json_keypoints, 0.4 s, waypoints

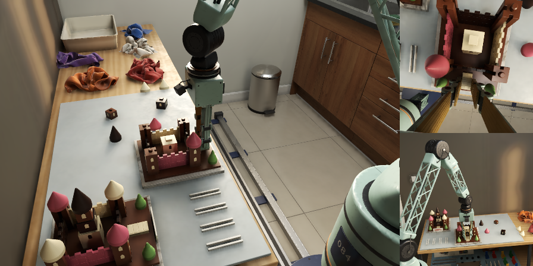R 417 -429 845, 0 0 -100, 0 -100 0, 28. Base. Camera 646 322 1454, -23 -77 -60, -96 28 0
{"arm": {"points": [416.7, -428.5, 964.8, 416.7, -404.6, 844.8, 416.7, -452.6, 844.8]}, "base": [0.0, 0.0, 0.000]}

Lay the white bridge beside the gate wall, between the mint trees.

{"arm": {"points": [416.7, -428.4, 957.3, 416.7, -405.6, 837.3, 416.7, -451.6, 837.4]}, "base": [0.1, 0.1, 0.000]}
